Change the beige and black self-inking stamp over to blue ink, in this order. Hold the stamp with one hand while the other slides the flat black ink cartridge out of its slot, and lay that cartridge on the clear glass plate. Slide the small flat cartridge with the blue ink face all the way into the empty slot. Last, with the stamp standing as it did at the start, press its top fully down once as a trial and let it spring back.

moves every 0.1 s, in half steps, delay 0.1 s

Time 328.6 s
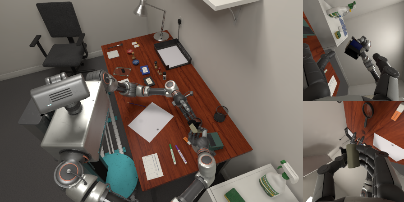C553 R551733374501535594445578472025t500477645i523516646m500520646r477520646e488714264 L544732403541502409473405485096t500560645i523398629m500446646r477397629e446760478

R498504499512502475500 L493506497490502526500t500499501m500509501r500501500
R496504498514502475500 L494504495489502528500t500504500m500501500r500500499
R498504499514502474500 L494506495491500529500t500498500r500499500
R498504499513502473500 L494506495492500527500t500496500m500499500e500498504
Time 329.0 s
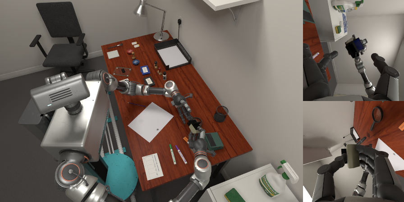C553 R551734374508525597462590480025t500477645i523516646m500520646r477520646e484723262 L543733402540504408494400493087t500557646i523398629m500453647r477399630e445759481

R498504499513500473500 L493506497492502527500t500486500i500503503m500517499r500501501
R498504499513500473500 L493506497489502528500t500496500i500499500m500499500r500500501
R498502499510502483500 L496504498493500519500
R500500500505502494500 L498500499498500508500i500499499
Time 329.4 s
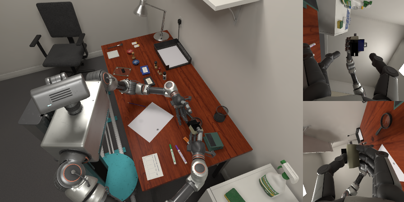C553 R551734374512514598481598489025t500477645i523516646m500520646r477520646e479732264 L541734401538506408515401500073t500550646i523398630m500459647r477398629e445758482

hold
L500500500i500499499
Lt500498500m500501500
L507500485502500501500t500495500i500499499m500506500
L514496465505502503500t500499500m500501500
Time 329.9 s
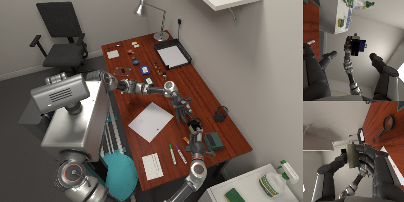C553 R551734374513511598484598491025t500477645i523516646m500520646r477520646e478734264 L541735401538507408519402500084t500552645i523399630m500450647r477397629e445757483

L519496454508504502500t500496500m500506500
L519496454506502501500t500486499i500501501m500521498r500504504
L516498461505502503500t500499500i500498498m500500499r500501500
L512498468m500495500r500500499
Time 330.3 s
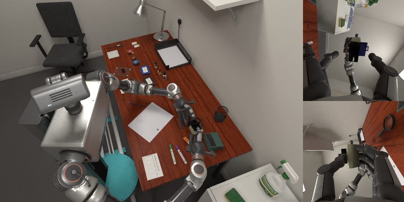C553 R551734374513511598484598491025t500477645i523516646m500520646r477520646e478734264 L545734392536511407520402496072t500547645i523400631m500458647r477398629e453756480

L510498474t500506500r500498498
L508500477i500497497
L506500487m500498500r500499500
hold
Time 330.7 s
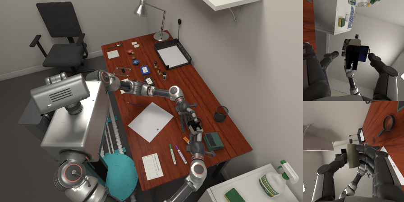C553 R551734374513511598484598491025t500477645i523516646m500520646r477520646e478734264 L547734386536513407521402494077t500548645i523400631m500453647r477397629e458755477

hold
Lt500499500i500498498m500501500
Lt500495500m500505500
hold
Li500497497m500505500
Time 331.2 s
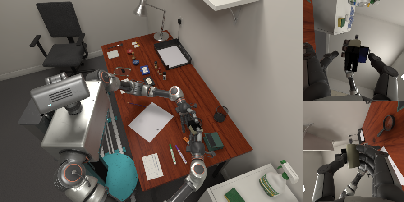C553 R551734374513511598484598491025t500477645i523516646m500520646r477520646e478734264 L547734385536513407521402494076t500548645i523400632m500454647r477398629e458755477

Lm500505500
Lt500503500m500505500
Lm500505500
Lm500505500
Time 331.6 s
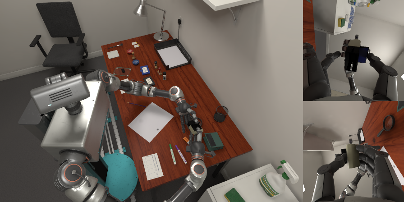C553 R551734374513511598484598491025t500477645i523516646m500520646r477520646e478734264 L547734385536513407521402494067t500545645i523401632m500460647r477398629e458755477

Lm500505500
Rt500526488i500486495m500484494 Lm500505500
Lm500505500
Lm500505500
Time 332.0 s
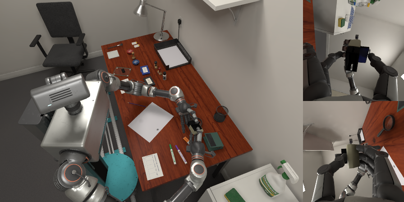C553 R551734374513511598484598491025t500477645i523516646m500520646r477520646e478734264 L547734385536513407521402494065t500548645i523401632m500465647r477398629e458755477

Lm500505500
Lm500505500
Lm500505500
Lm500505500
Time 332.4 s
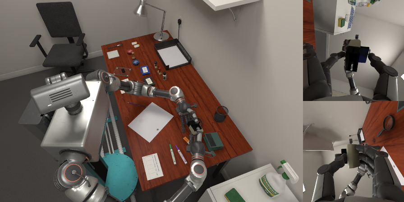C553 R551734374513511598484598491025t500478645i523516646m500520646r477520646e478734264 L547734385536513407521402494059t500548645i523401632m500471647r477398629e458755477

Lm500505500
Lm500505500
Lm500505500
Lm500505500
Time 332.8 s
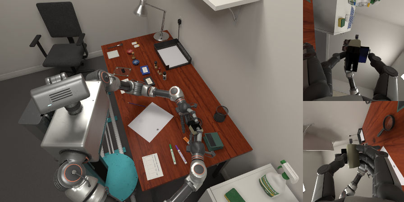C553 R551734374513511598484598491025t500478645i523516646m500520646r477520646e478734264 L547734385536513407521402494054t500548645i523401632m500476647r477398629e458755477

Lm500505500
Lm500505500
Lt500495500i500497497m500507498
Lt500484498i500499499m500521491r500502502
Lt500472495i500502502m500535480r500505504
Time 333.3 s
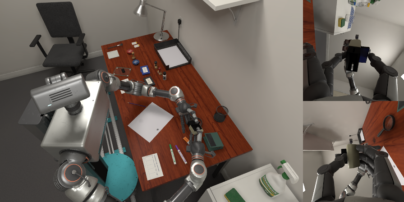C553 R551734374513511598484598491025t500478644i523516646m500520646r477520646e478734264 L547734385536513407521402494049t500547645i523401632m500481647r477398629e458755477

Lt500466492i500505504m500541473r500508506
Lt500468493i500506504m500541474r500507506
Lt500467492i500506504m500543473r500506505
Li500506504r500507505
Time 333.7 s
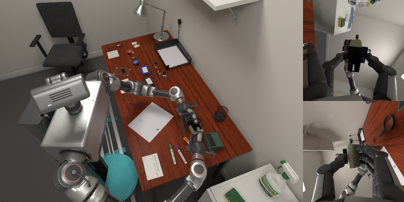C553 R551734374513511598484598491025t500478644i523516646m500520646r477520646e478734264 L547734385536513407521402494035t500538644i523406636m500486645r477404635e458755477

Li500507504m500541474
Lt500479493i500507504
Lt500481494i500506503m500535476r500504503
Li500506503r500505503
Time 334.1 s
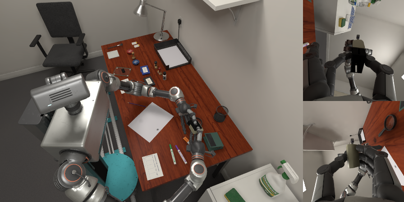C553 R551733374514510599484598492025t500477644i523515646m500520646r477519646e478734264 L547735385535513407521402494020t500529643i523414641m500492643r477411640e458755477

Li500506503r500504502
Li500505503r500500499
Li500504502r500501500
Lr500503502
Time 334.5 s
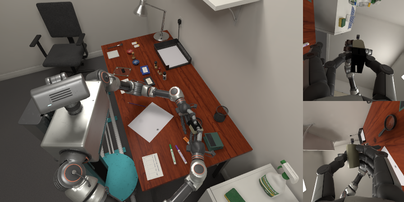C553 R551733374514510599484598492025t500477644i523515646m500520646r477519646e478734264 L547735385535513407521402494020t500529643i523420644m500492643r477416642e458755477

Lt500483494i500501500m500532479r500505503
L501494503t500492498i500499500m500516492r500501501
L501496503t500501500m500500501r500498498
L501498503m500499500
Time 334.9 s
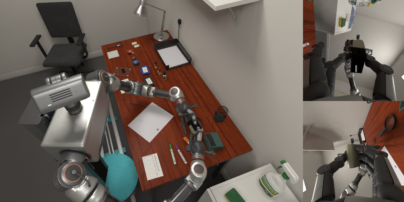C553 R551733374514510599484598492025t500477644i523515646m500520646r477519646e478734264 L547735385535513407521402494020t500530643i523422645m500491644r477418644e458755477

Lt500502500m500500499
L500500500t500503500m500501498r500498499
Lt500505500m500500498
Lt500511501i500490494m500485500r500492495
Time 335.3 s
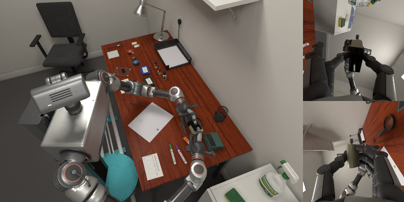C553 R551734374514511598484598491025t500477644i523515646m500520646r477519646e478734264 L547734385536513407521402494027t500531643i523421645m500486645r477416642e458755477

Lt500512501i500484490m500476500r500488492
Lt500509501m500475501r500487491
Lt500503501i500487491m500488501r500490493
L497500507t500499501i500490492m500497501r500493494
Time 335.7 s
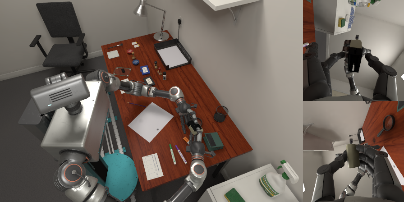C553 R551734374513511598484598491025t500477644i523515646m500520646r477519646e478734264 L547734385536513407521402494056t500541644i523408638m500467645r477405635e458755477

L492500518t500497501m500502501
L486500531t500496500i500495496
L483500541r500498499
L480500548m500501500
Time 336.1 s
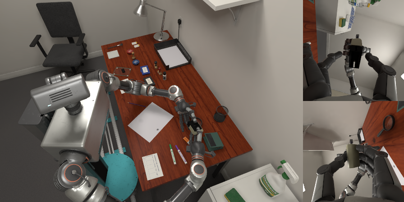C553 R551734374513511598484598491025t500477644i523515646m500520646r477519646e478734264 L545734389536513407521402494058t500540645i523399630m500464647r477399630e455755479

L476498557
L480500548
L492500523
L500500504
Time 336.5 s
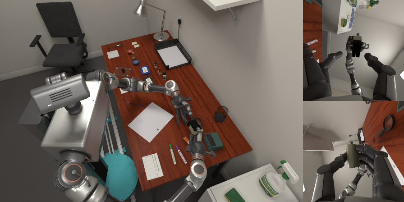C553 R551734374513511598484598491025t500477644i523515646m500520646r477519646e478734264 L541734400536513408521402494056t500538645i523397629m500464647r477397629e448754486

hold
hold
B500500502
B500499507
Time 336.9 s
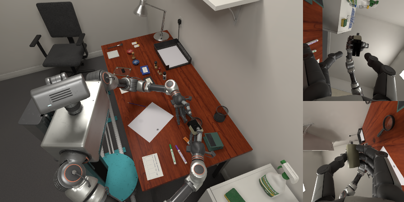C553 R551734374513511598484598491025t500477644i523515646m500520646r477519646e478734264 L541734400536513407521402494056t500538645i523397629m500464647r477398629e448754486

B501498515
B501497523
B501497531
B502496539
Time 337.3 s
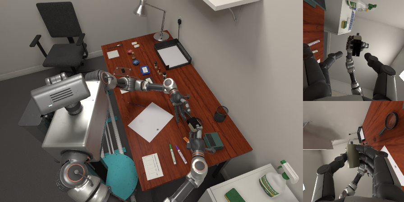C553 R551734380509511599484598490025t500477644i523515646m500520646r477519646e482734267 L540734406539513409521402495056t500538645i523397629m500464647r477398629e443754487

B502495546
B502493552
B501492558
B501492563
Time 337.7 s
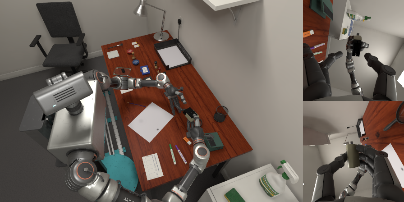C553 R548734399496511599486598488025t500477644i523515646m500520646r477519646e496734278 L534734423551513415522402498056t500538645i523397629m500464647r477398629e428754491

B502491568
B501490573
B500489577
Rt500525489i500486493m500484493 B500489579
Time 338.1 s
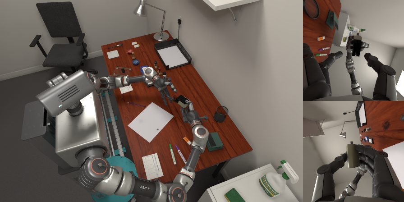C553 R540734425476511596488598486025t500477644i523515646m500520646r477519646e513734296 L521734446568513427522402503056t500538645i523397629m500464647r477398629e403754491

B500488581
B499488582
B497488583
B496489582
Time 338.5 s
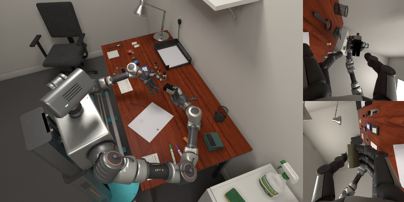C553 R522734454453511587492598483025t500477644i523516646m500520646r477519646e527734322 L498734469583513446520402508056t500538645i523397629m500464647r477398629e373754484

B497489581
B496490579
B495491577
B495491574
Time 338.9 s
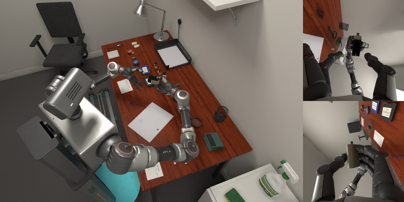C553 R496734476433511573497598482025t500477644i523516646m500520646r477519646e533734350 L469734486594513468518402512056t500538645i523397629m500464647r477398629e344754469

B495492569
B495493564
B495494559
B496495553
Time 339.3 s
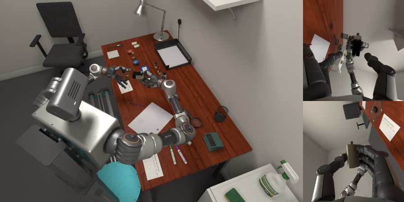C553 R468734490419511557501598482025t500477644i523516646m500520646r477519646e532734375 L440734493599513489515402516056t500538645i523397629m500464647r477398629e322754450

B496496547
B496497540
B497497532
B498498524
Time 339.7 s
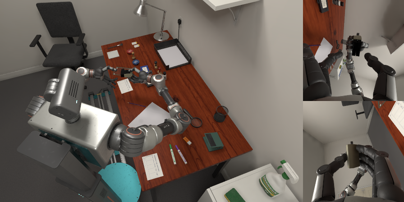C553 R448734496411511545503598482025t500477644i523516646m500520646r477519646e528734391 L419734495599513503512402518056t500538645i523397629m500464647r477398629e308754435

B499499517
B499499509
hold
hold
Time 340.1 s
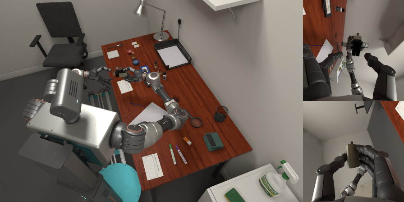C553 R440734497409511540504598482025t500477644i523516646m500520646r477519646e526734397 L412734495599513509511402519056t500538645i523397629m500464647r477398629e304754429

hold
hold
hold
hold
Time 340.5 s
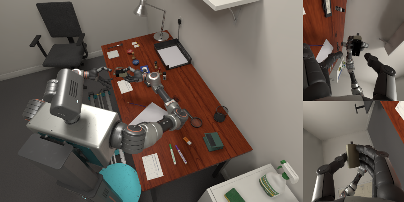C553 R440734497409511540504598482025t500477644i523516646m500520646r477519646e526734397 L412734495599513509511402519056t500538645i523397629m500464647r477398629e304754429

hold
hold
R507504483511492494500 L484494496500492500500
R513510468520482487500 L467486491500484500500
R514510460525478484500 L462482486500480500500
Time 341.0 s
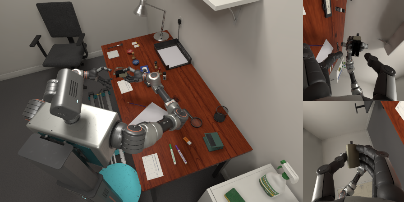C553 R441735496408512538506599485025t500477644i523516646m500520646r477519646e526734396 L411734495599513511511402519056t500538645i523398629m500464647r477398629e302754428

R514510460525478484500 L462484486500480500500
R516512462525478484500 L463484488500482500500
R516512462525478484500 L463484488500482500500
R516510462525478486500 L464484486500482500500
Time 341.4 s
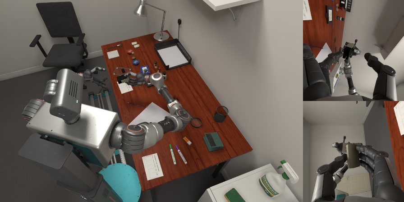C553 R444737487405517526520598506025t500477644i523516646m500520646r477519646e529733394 L402730492596513526508402520056t500538645i523398629m500464647r477398629e292750421

R514510460525478486500 L464484486500482498500
R514510460525478484500 L463484488500480498500
R516510462525478484500 L463484488500480500500
R516510462525478484500 L463484488500482500500
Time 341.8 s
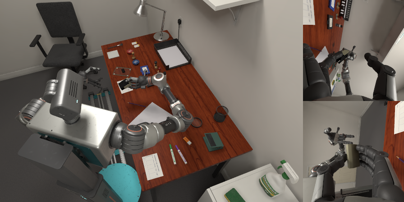C553 R447740478404525515528592528025t500477644i523516646m500520646r477519646e533731391 L394727490591513539504402521056t500538645i523398629m500464647r477398629e282745414

R514510462525478484500 L465486489500484500500
R514508462525478486500 L469486489500484500500
R514510462525478486500 L471486491500484500500
R514510462525478484500 L475488492500486500500
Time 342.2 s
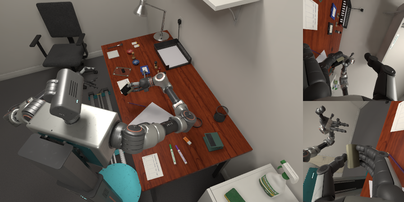C553 R450742469406534505532581550025t500477644i523516646m500520646r477519646e536729389 L386723487585513551502402522056t500538645i523398629m500464647r477398629e272734409

R514510462525478484500 L479490493500488500500
R514510460525480484500 L481492493500490500500
R514510460523480483500 L483492495500492500500
R514508462523478485500e520480487 L484492496500492500500
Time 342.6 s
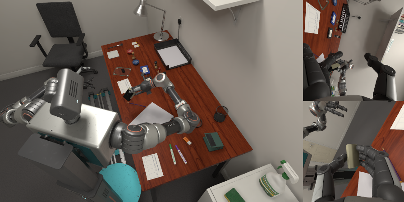C553 R454745460411545498532565569025t500477644i523516646m500520646r477519646e540727386 L381721486580513559500402522056t500538645i523398629m500464647r477398629e268731405

R514508462525478486500t500525490i500486495r500484494 L486494496500492500500e501510482
R514510460525478484500 L488496496500494500500e500506486
R514510460525478484500 L490496498500496500500e502508488
R514510460525478484500 L494498499e503508492
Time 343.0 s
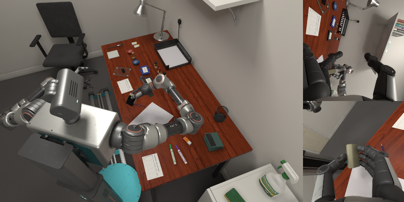C553 R457747451418556494526547584025t500477644i523516646m500520646r477519646e544723382 L378720485577513563498402522056t500538645i523398629m500464647r477398629e268733401

R512508459525478484500 Le503504496
R514510460523478483500 L500500500
R514510460523478485500
R512510459525478486500
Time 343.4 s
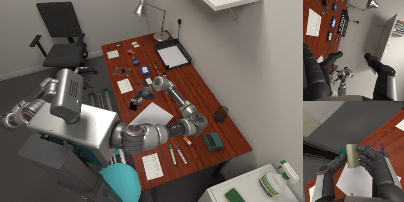C553 R460749442427567493516527595025t500477644i523515646m500520646r477519646e548719377 L377719485576513563498402522056t500538645i523398629m500464647r477398629e268734400

R512510459525480484500
R512512459523480485500
R514516462523480485500
R511524467520482487500
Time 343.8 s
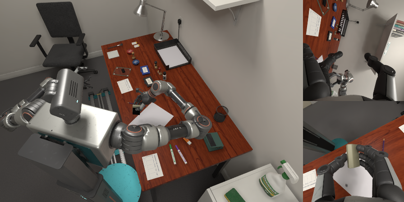C553 R463752434436576496503508600025t500477644i523515646m500520646r477519646e552717371 L377719485576513563498402522056t500538645i523398629m500464647r477398629e268734400

R509532471516484488500
R508542475514486490500 L500500500500498500500
R507552481511490492500
R506566489507494495500
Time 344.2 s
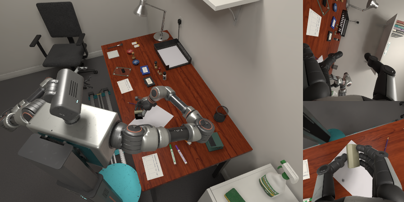C553 R466759427443582499491495599025t500477644i523515646m500520646r477519646e554716366 L377719485576513564498402522056t500538645i523398629m500464647r477398629e269735400

R503574496
R500550500
R500518500
hold
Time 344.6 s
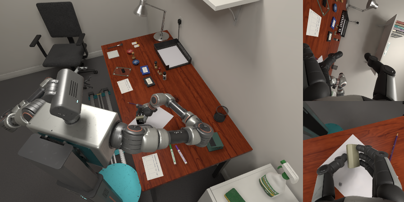C553 R466773426445583500488492599025t500477644i523515646m500520646r477519646e553721363 L377719485576513564498402522056t500538645i523398629m500464647r477398629e269735400

hold
hold
hold
R502512502
R502524502
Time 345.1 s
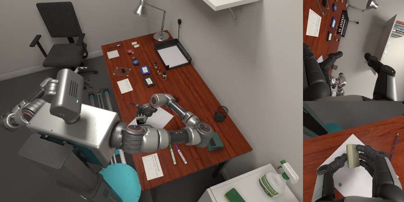C553 R466773426445583500488492599025t500477644i523515646m500520646r477519646e553721363 L377719485576513564498402522056t500538645i523398629m500464647r477398629e269735400

R500526502
R502522502
R500514500
R500508500
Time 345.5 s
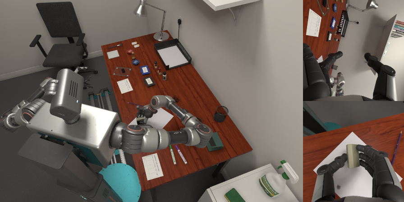C553 R467778426445583500488492599025t500477644i523515646m500520646r477519646e552723363 L377719485576513564498402522056t500538645i523398629m500464647r477398629e269735400

R500504500
hold
hold
R500508500
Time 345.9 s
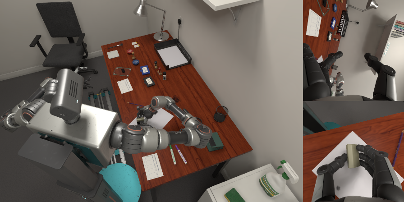C553 R467779426445583500488492599025t500477644i523515646m500520646r477519646e552723363 L377719485576513564498402522056t500538645i523398629m500464647r477398629e269735400

R500516500
R500522500
R500522498
R500524498
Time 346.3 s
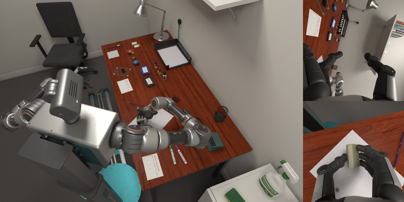C553 R466782426445583500488492599025t500477644i523515646m500520646r477519646e551724362 L377719485576513564498402522056t500538645i523398629m500464647r477398629e269735400

R500524498
R500522498
R500520498
R500520498
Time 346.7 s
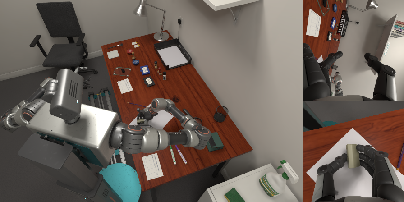C553 R466785426445583501488492599025t500477644i523516646m500520646r477519646e551726362 L377719485576513564498402522056t500538645i523398629m500464647r477398629e269735400

R500518498
R500518498t500527487m500486495r500486495
hold
hold
R500506500
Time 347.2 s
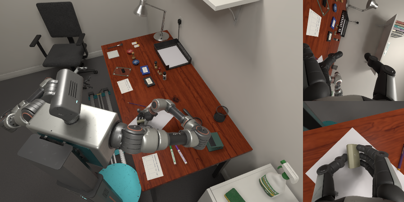C553 R466786426444583501489491599024t500478644i523516646m500520646r477520646e551726362 L377719485576513564498402521056t500538645i523398629m500464647r477398629e269735400

R500496500
R500486500500500500500e506488503
R500480500
R500478500
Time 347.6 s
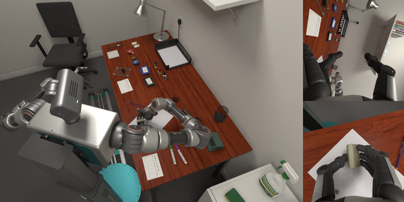C553 R466783426445583501489491599024t500478643i523516646m500521646r477520646e551725362 L377719485576513564498402522056t500538645i523398629m500464647r477398629e269735400

R500480500
R500488500
hold
hold
